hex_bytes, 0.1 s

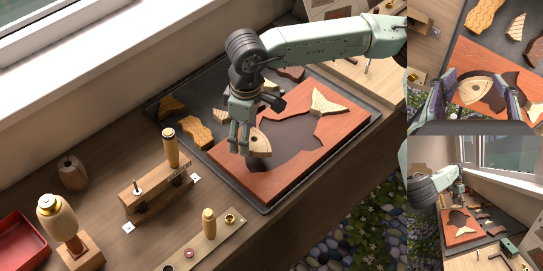R 43 794 666, 0 100 0, 39 0 92, 75. Base. Camera 876, -5 76 65, 100 7 0

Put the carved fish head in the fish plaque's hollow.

7FA7A98437FD8087036C9800800800
